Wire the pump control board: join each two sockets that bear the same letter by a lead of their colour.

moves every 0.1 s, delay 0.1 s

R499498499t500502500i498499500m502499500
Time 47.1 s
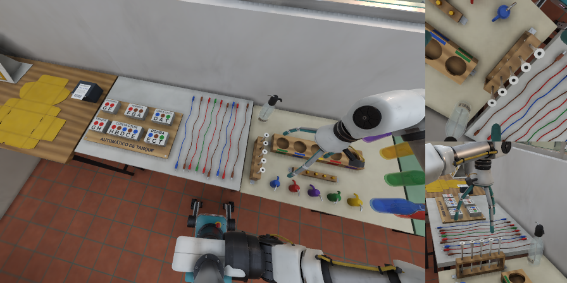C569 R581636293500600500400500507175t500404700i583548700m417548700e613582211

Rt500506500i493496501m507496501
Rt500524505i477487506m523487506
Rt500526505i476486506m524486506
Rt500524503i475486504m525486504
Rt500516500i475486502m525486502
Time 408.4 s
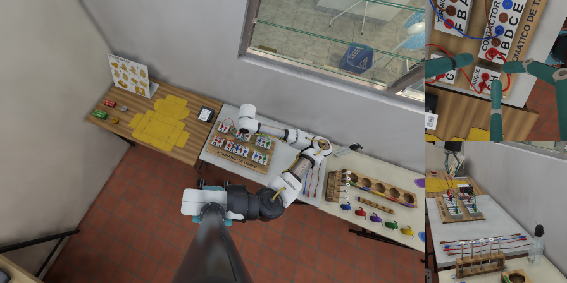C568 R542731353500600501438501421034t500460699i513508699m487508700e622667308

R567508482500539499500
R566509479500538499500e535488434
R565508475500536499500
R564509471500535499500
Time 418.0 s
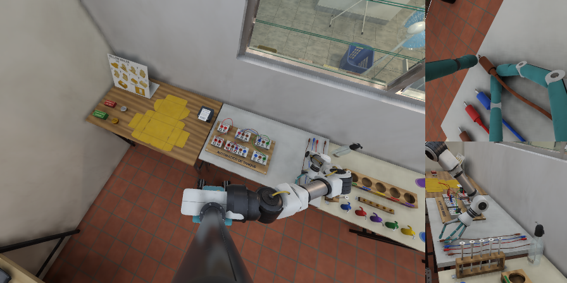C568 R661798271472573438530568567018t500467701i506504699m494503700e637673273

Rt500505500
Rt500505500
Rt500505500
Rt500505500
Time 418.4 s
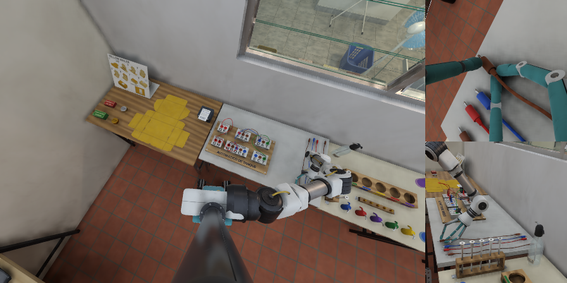C568 R661798271472573438530568567014t500473701i506504699m494503700e637673273

Rt500505500
Rt500506500
Rt500506499
Rt500506499i499499500
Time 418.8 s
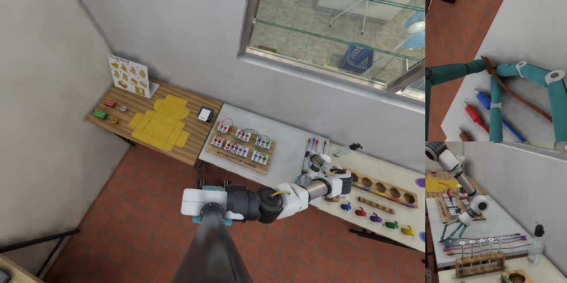C568 R661798271472573438530568567010t500480701i506504699m494503700e637673273

Rt500507498i498499500
Rt500507498i497498500m500500499
Rt500507498i497497499
Rt500507499i497495499m501498499
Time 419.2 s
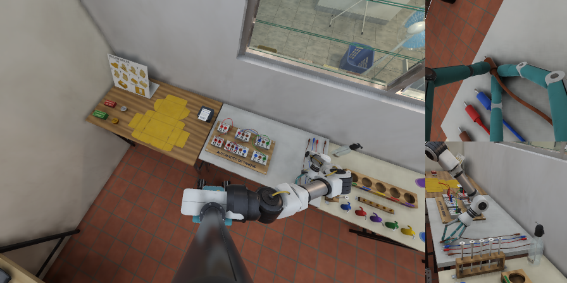C568 R661798271472573438530568567007t500485700i506505700m494504700e637673273

Rt500506499i498493498m502496499
Ri498492498m503495499
hold
hold
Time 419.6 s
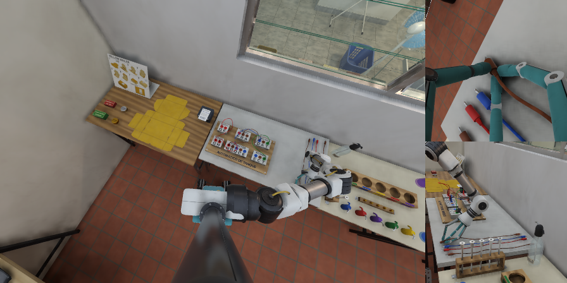C568 R661798271472573438530568567006t500486700i506504700m494504700e637673273

hold
R498488498
R498478498
R499461499
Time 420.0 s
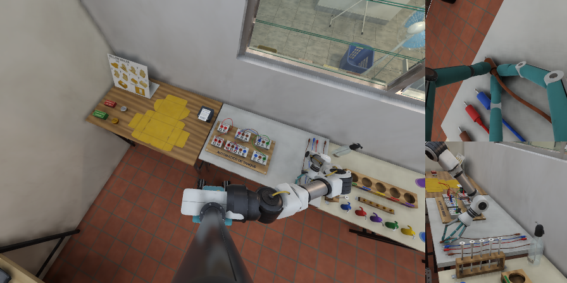C568 R661797271472573438530568566006t500485700i506504700m494503700e637673272

R498451498
R498459499
R498475498
hold
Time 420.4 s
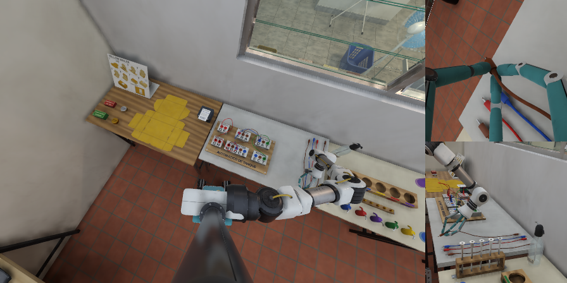C568 R661785271472573438530568567006t500485700i506504700m494503700e641664263

hold
hold
hold
hold
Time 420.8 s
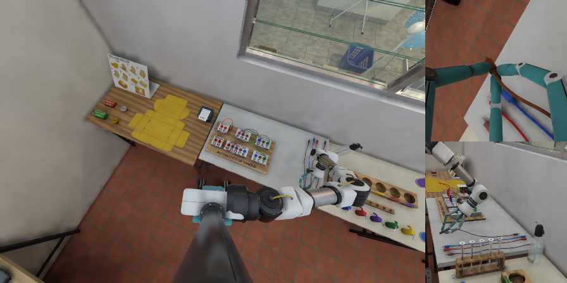C568 R661783271472573438530568567006t500485700i506504700m494503700e641664262

R501485506501497500500
R503472514502493499500
R505459521504485498500
R505454523506478498500
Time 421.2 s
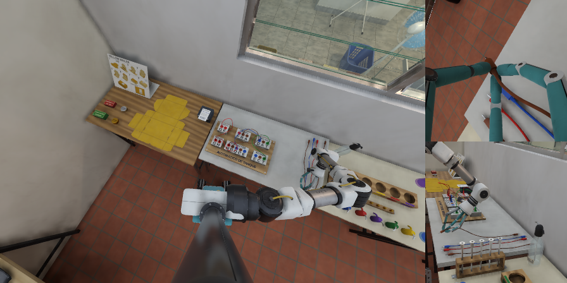C568 R661779273474574438528568568006t500485700i506504700m494503700e641662260

R504453523508472498500
R504454522509469498500
R503456522509468499500
R502457523509468499500
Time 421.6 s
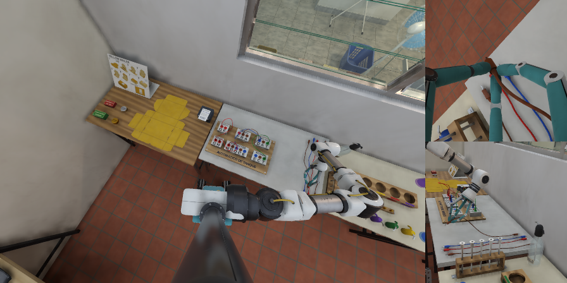C568 R665766281493579439509561579006t500485700i506504700m494503700e642657250

R500459525509468500500
R498461527509468501500
R494465530509467503500
R491468532509467504500
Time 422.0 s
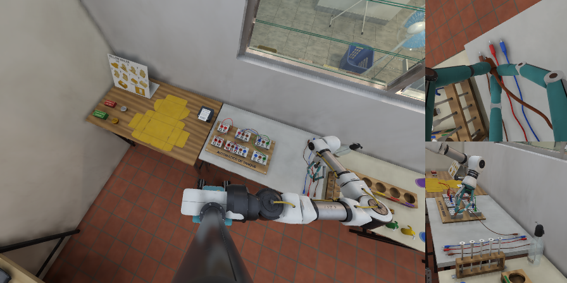C568 R667753290514585450479552583006t500485700i506504700m494503700e642655242

R488473535508467504500
R485477536508468505500
R482482538508468505500
R480487538507468506500
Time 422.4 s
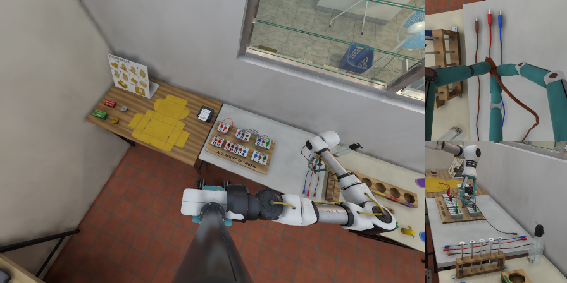C568 R665744302526590466447543573006t500485700i506504700m494503700e642653238

R478491537507467507500
R476494537506467508500
R476496537505467508500
R475497537505468509500
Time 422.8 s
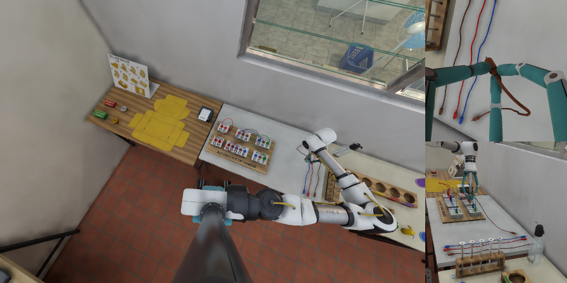C568 R658742316528594483420533551006t500485700i506504700m494503700e642653238

R476497538504468509500
R476497538503468510500
R477497539502467510500
R477498539501467510500
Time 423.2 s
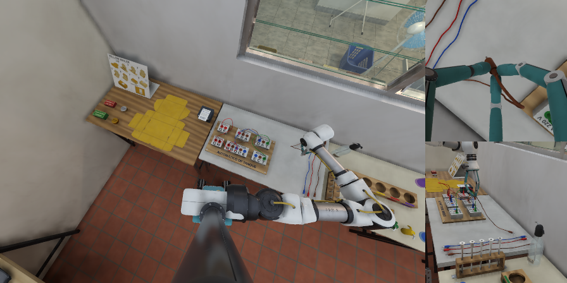C568 R650741330522598497404522519006t500485700i506504700m494503700e643653242

R477498539501467510500
R477498539500468509500
R476498539499467509500
R475497539498467509500
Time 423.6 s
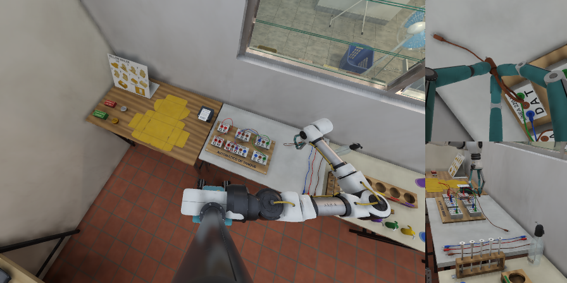C568 R642742343511599503402511483006t500485700i506503700m494503700e643654250

R473497539497467509500
R472498538496468509500
R470498537495468508500
R468498535495468508500
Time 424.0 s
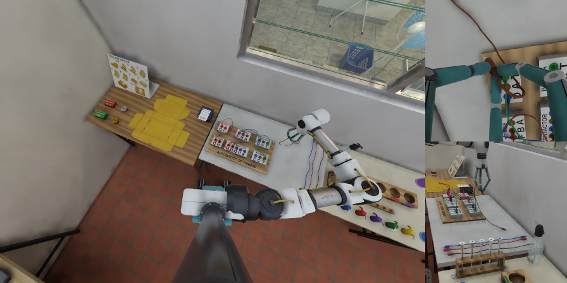C568 R633742356499600501415500448006t500485700i506503700m494503700e641655264

R465498533494467507500
R463498530493467506500e482486557
R460498527493467505500e479484557
R459496524492467504500
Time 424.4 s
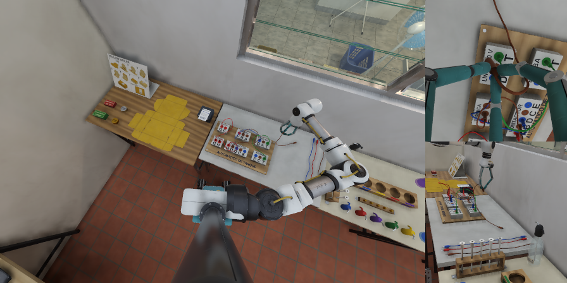C568 R622742367491599492440489421006t500485700i506503700m494503700e637656281

R456497516492468504500
R454498508491468504500
R456498494491468503500
R460498481490468502500
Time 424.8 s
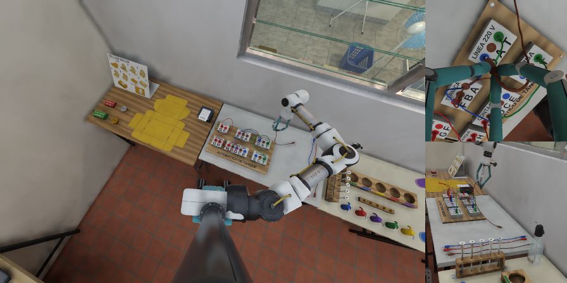C568 R609742372492598480473478406006t500485701i506503700m494503700e630653297

R468497469490467501500e494499510
R475498461490467500500
R481501454490468499500
R485507448491470498500
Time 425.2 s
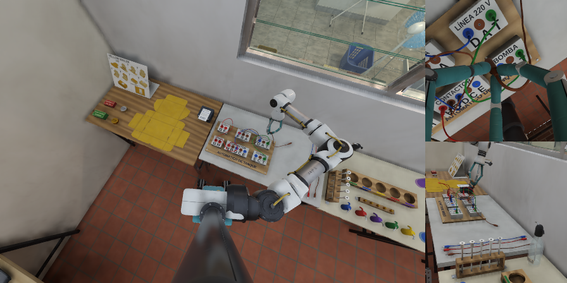C568 R598741363501595467510468406006t500485701i506503700m494503700e627652301

R487520447493478498500
R489536451495486499500e508514486
R493551465497493500500e504518492
R495561479e498522501
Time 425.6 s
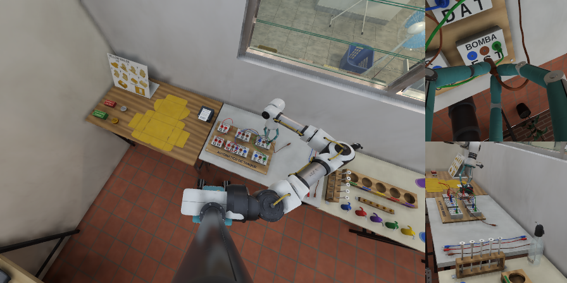C568 R595747347513591462534459415006t500485701i506503700m494503700e630654298

R496563484
R495559482
R494543474
R494525469
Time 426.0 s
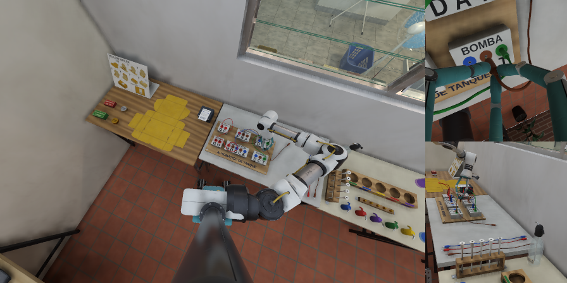C568 R594767340514591460537458417006t500485701i506503700m494503700e629662298

R495510475
hold
hold
hold
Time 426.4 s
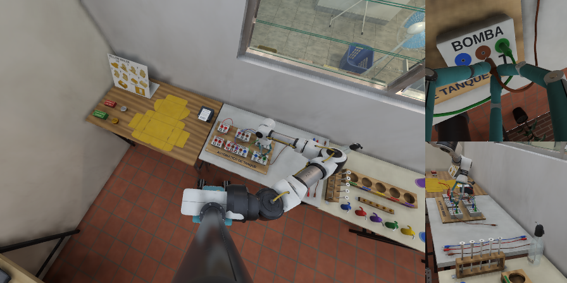C568 R593774332514591461536459417006t500485701i506503700m494503700e630665295

hold
hold
hold
hold
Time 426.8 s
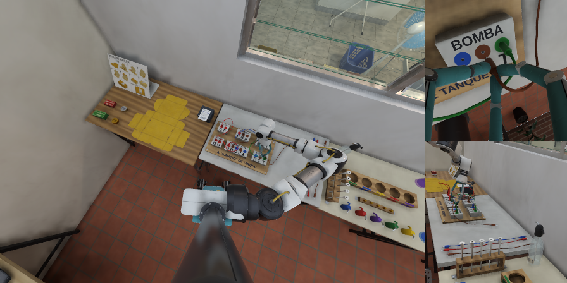C568 R593774332514591461536459417006t500485701i506503700m494503700e630665294

R499499500
hold
hold
hold
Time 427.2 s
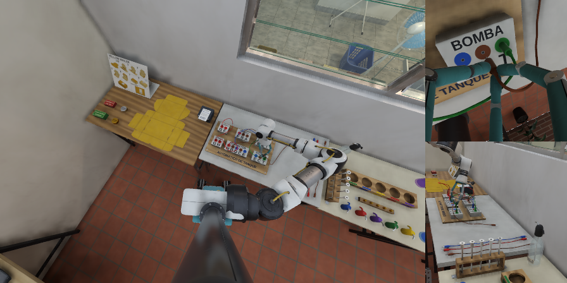C568 R593774332514591461536459417006t500485701i506503700m494503700e630665294

hold
R499500498502500499500
R498502498504500499500
R498503497505500499500
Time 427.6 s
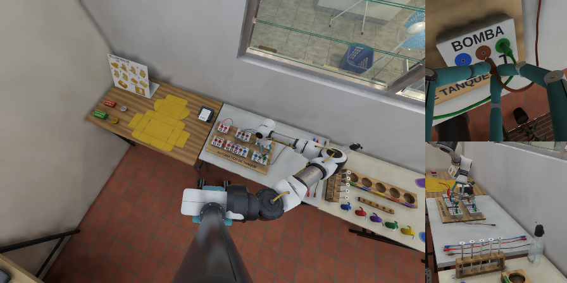C568 R593775332514591462536459416006t500485701i506503700m494503700e630665294

R498503497506500499500
R499504498
R499504498
R499504498
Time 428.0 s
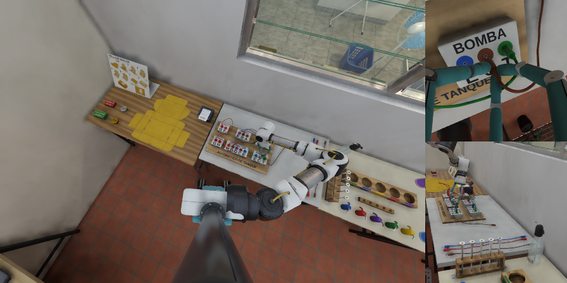C568 R592777332515593467536464414006t500485701i506503700m494503700e632665292

R499503497
R499503497
R499502497
R499503498
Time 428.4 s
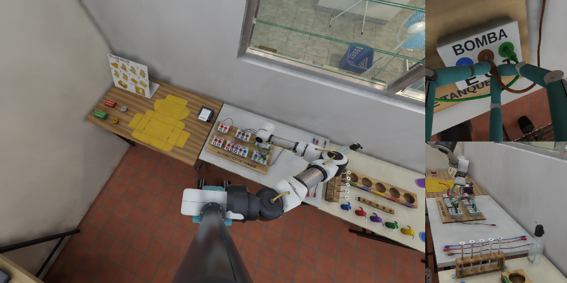C568 R592778331515593467536464414006t500485701i506503700m494503700e632666292

R499502499
hold
R499500499
hold
hold
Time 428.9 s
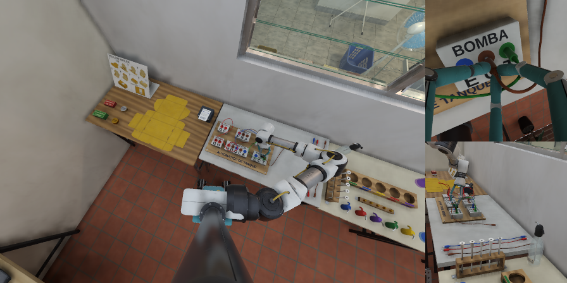C568 R593779331515593467536464414006t500485700i506503700m494503700e632667292

hold
R499499498506500502500
R500498497512500505500
R501497496516500507500
R501497495517500507500t500505499i498495499m501500500
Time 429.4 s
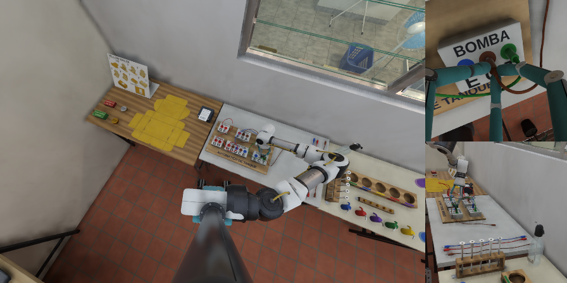C568 R593780331513595472537469412006t500485701i506503700m494503700e634666288

R501497496517500507500t500508498m501501500
R500498497515500507500
R500498497514500506500t500508497m501500499
R500498497511500505500t500508497m501498498
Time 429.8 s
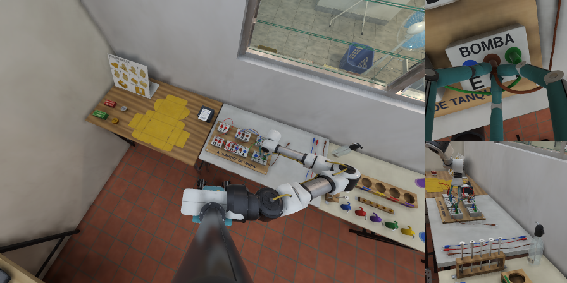C568 R593779332505599490538489408006t500487700i506504700m494505700e639664275

R500498497508500503500m502497498
R499498498
hold
hold
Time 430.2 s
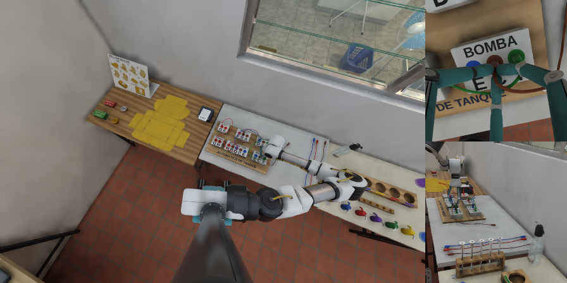C568 R592779332501600500539500408004t500490699i507503700m494504699e641663267

hold
Rt500504500m501499501
Rt500503501m502497501
hold
Rt500505499m502496500
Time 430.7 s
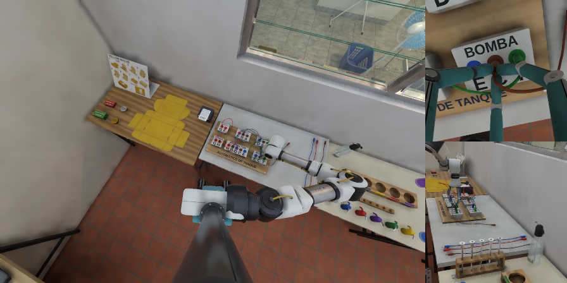C568 R592779332500600500539500408004t500489700i507503700m494504700e641663267

Rt500508498m502496499
Rt500508497m501497498
hold
hold
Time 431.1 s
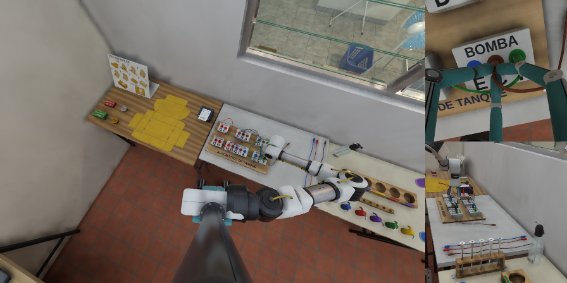C568 R592779332500600500539500408003t500490701i507502700m494503700e641663267

hold
R499502499
R499504499
R499507498
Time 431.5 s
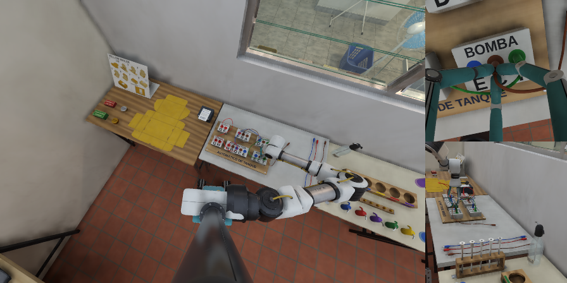C568 R592779332500600500539500408003t500491700i507503700m494504700e641663267

R498508498t500508498m502499500
R498509497t500508497
R498510496t500508497i498496499m503498500
R499511496t500508497m503496499
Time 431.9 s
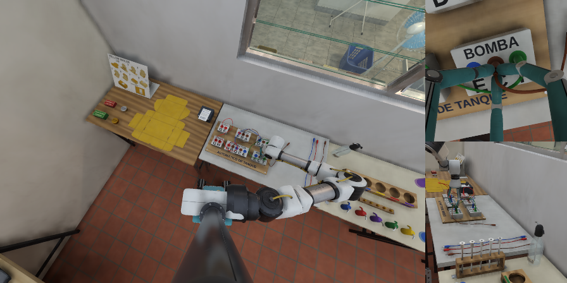C568 R593781332501600501539500408003t500492700i507503700m494505700e641664268

R499511496m503494499
R499511496m501496499
hold
R500505497
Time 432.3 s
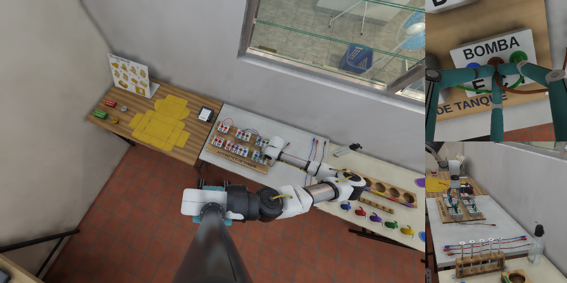C568 R593782333501600501539501408003t500492699i508504700m495505699e641664269

R500500498
R499499498
R499499498
hold
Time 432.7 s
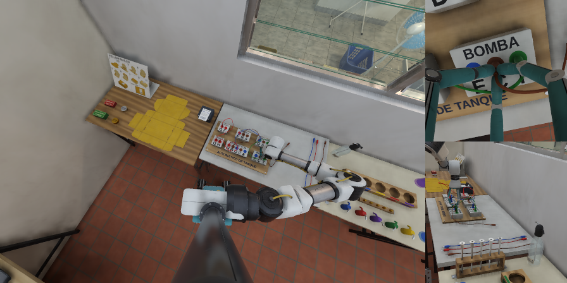C568 R593782332501600501539501408003t500492699i508503700m494505699e641664268

Ri498496499
hold
Rt500507498m502496499
Rt500497499i503502499m497502499
hold
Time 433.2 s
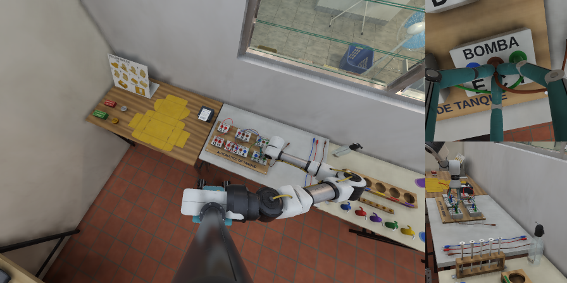C568 R593782332501600501539500408003t500492699i508503700m494505699e641664268

hold
Rt500497499i505503501m495503501
Ri504502501
Rt500497500i502501501
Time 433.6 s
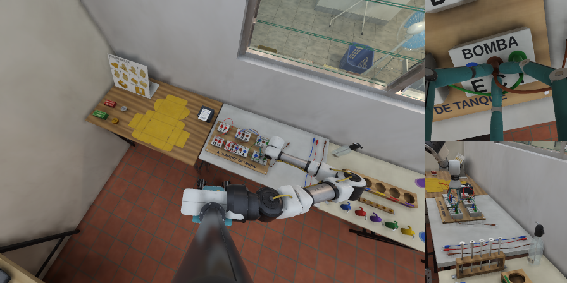C568 R593782332500600500539500408011t500488698i511505699m491507699e641664268

Rt500494501
Rt500493501i500501499m499500500
Rt500493501i500501499
Rt500493501
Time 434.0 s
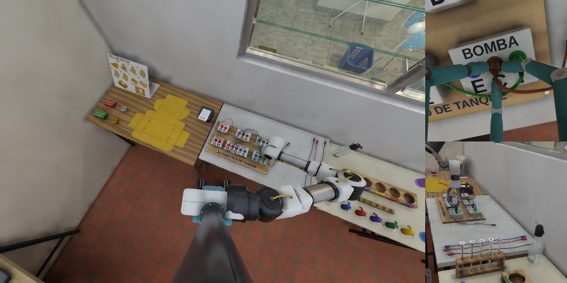C568 R592782332500600500539500408019t500481699i513507700m488508699e641664268

Rt500494501
Rt500494500
Rt500495500
Rt500494500
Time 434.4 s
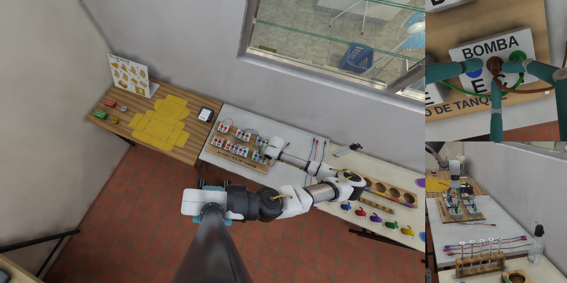C568 R592782332500600500539500408025t500473700i514507699m488508699e641664268

R499496499t500494500
R499486499t500494500
R499472499t500494500
R499456499t500495500
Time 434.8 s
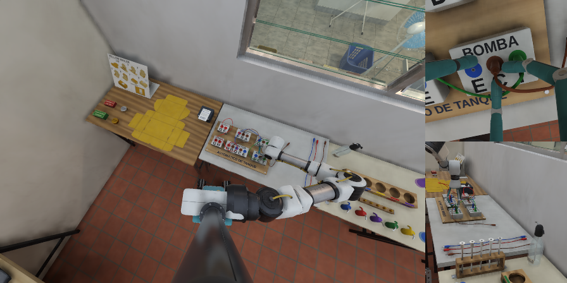C568 R592781332500600500539500408030t500465699i514507699m488508699e641664267

R500443499
R502435501500503500500
R506432503500507500500
R519438509500514500500
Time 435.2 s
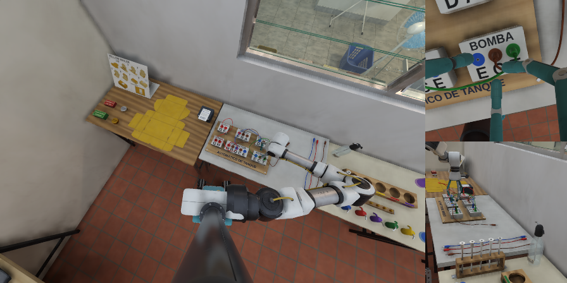C568 R593765332500600501538501408034t500460699i514507699m487508699e642659261

R533448515500520500500
R548467521500524500500
R557484526500526500500
R562497528500527500500
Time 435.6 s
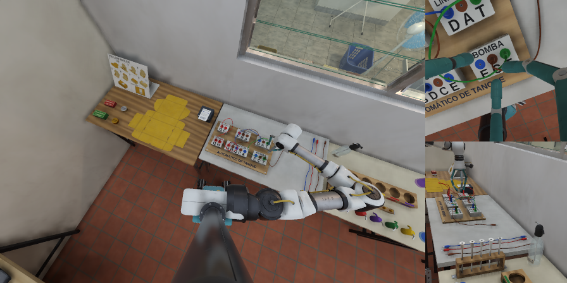C568 R602748337500600501520501402034t500460699i514507699m487508699e643655256

R564504529501528500500
R564508529501528500500
R563512528501528499500e499499518
R562517528501527499500e498499523
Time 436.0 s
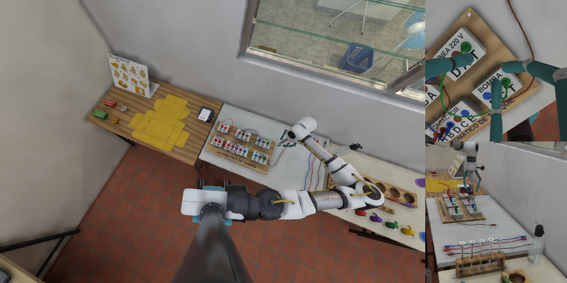C568 R623748346500600501488501401034t500460699i514507699m487508699e643656258

R560523527501527499500
R556531525502527498500
R550539522502527498500
R541549517501527498500
